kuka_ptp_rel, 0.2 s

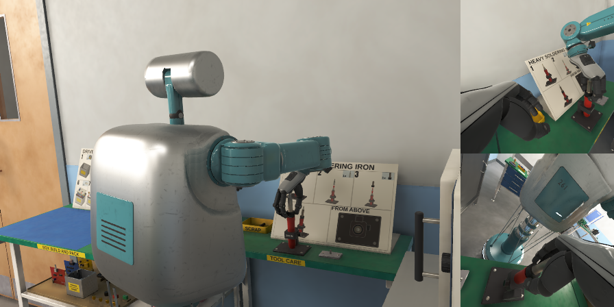R joints 92 1 -97 45 -56 101 60, 476 -33 133, 0 1 -100, -97 26 0, 33, tips 15 23 124, 21 71 125, 4 71 125. L joints 67 74 -68 142 46 -53 87, 416 170 202, 7 -50 -86, -100 0 -8, 27, tips 15 -26 125, 21 -68 125, 4 -68 125. Torso joints 316. Base. Camera -626 -941 586, 67 72 -17, 72 -69 -7

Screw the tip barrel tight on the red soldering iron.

R: PTP_REL {A1 0.38, A2 -8.64, A3 -3.64, A4 -9.06, A5 -6.54, A6 9.50, A7 -22.93}
R: GRIP(32.9)
L: GRIP(27.1)
